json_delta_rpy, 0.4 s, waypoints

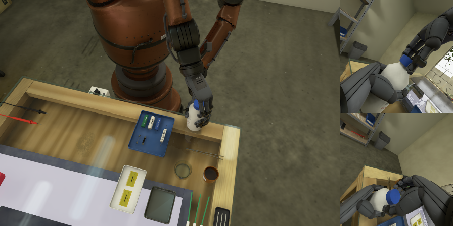R 603 -60 129, 0 -1 -100, 100 -1 0, 48, tips 12 9 105, 18 69 106, 3 69 105, -11 70 102. L 613 -83 73, 41 -91 0, -91 -41 0, 28, tips 14 -17 103, 19 -60 104, 4 -54 103, -11 -59 100. Camera 871 -343 698, -43 28 -86, 51 86 3

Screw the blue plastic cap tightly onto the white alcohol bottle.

{"right": {"position": {"x": 0.3, "y": 1.4, "z": -0.8}, "rotation": {"roll": 0.3, "pitch": 0.1, "yaw": 0.1}, "grip": 0.38, "thumb": {"thumb_x": 2.0, "thumb_y": 14.0, "thumb_z": 0.0}, "index": {"index_x": 0.0, "index_y": -13.0, "index_z": 0.0}, "middle": {"middle_x": 0.0, "middle_y": -12.0, "middle_z": 1.0}, "ring": {"ring_x": 0.0, "ring_y": -0.5, "ring_z": 0.0}}, "left": {"position": {"x": -0.6, "y": 1.2, "z": -3.6}, "rotation": {"roll": 0.3, "pitch": 0.2, "yaw": -0.1}, "grip": 0.16, "thumb": {"thumb_x": 2.0, "thumb_y": -37.2, "thumb_z": -13.1}, "index": {"index_x": -1.5, "index_y": 20.8, "index_z": -5.1}, "middle": {"middle_x": -0.2, "middle_y": 14.2, "middle_z": -7.0}, "ring": {"ring_x": 0.8, "ring_y": 6.8, "ring_z": -1.6}}}
